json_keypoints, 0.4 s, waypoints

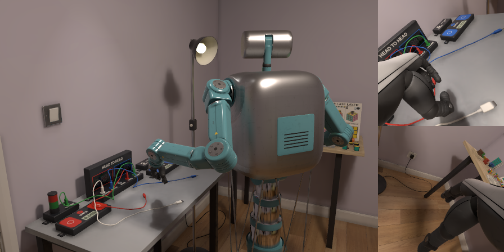R 367 -360 -12, 0 0 -100, 100 0 0, 96, tips 15 -12 123, 21 106 124, 4 106 125. L 164 446 103, 2 -26 -96, -98 -20 4, 13, tips 17 -27 107, 18 -67 108, 6 -43 74. Base. Camera -1035 806 657, 90 -37 -23, -38 -92 -1
{"right": {"points": [366.6, -359.6, 108.1, 308.6, -359.7, -11.9, 424.6, -359.6, -11.8], "thumb": [15.1, -12.0, 123.1], "index": [21.2, 105.6, 124.3], "middle": [4.1, 106.3, 125.3]}, "left": {"points": [162.3, 478.2, 219.0, 148.0, 443.1, 104.0, 180.6, 449.8, 102.7], "thumb": [17.2, -27.0, 106.5], "index": [17.5, -67.4, 107.7], "middle": [6.5, -43.3, 73.8]}, "base": [0.0, 0.0, 0.000]}

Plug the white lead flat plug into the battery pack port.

{"right": {"points": [366.8, -359.5, 108.0, 308.8, -359.6, -12.0, 424.8, -359.5, -12.1], "thumb": [15.0, -12.0, 123.1]}, "left": {"points": [99.5, 474.3, 125.8, 93.1, 396.0, 33.6, 126.2, 400.3, 33.7], "thumb": [17.2, -27.3, 106.5], "index": [17.6, -67.5, 107.6], "middle": [6.5, -43.2, 73.2]}}
